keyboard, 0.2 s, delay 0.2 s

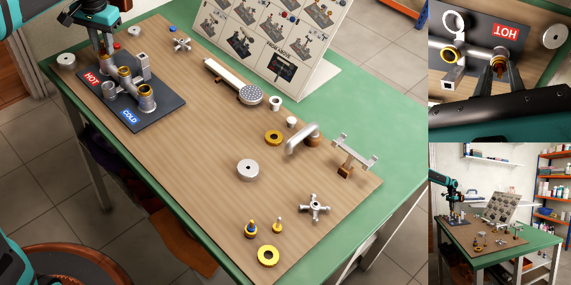R -280 694 877, 0 100 0, -93 0 38, 28. Camera 790, 1 78 63, 100 -1 0

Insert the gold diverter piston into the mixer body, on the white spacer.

> d1 r21 s2
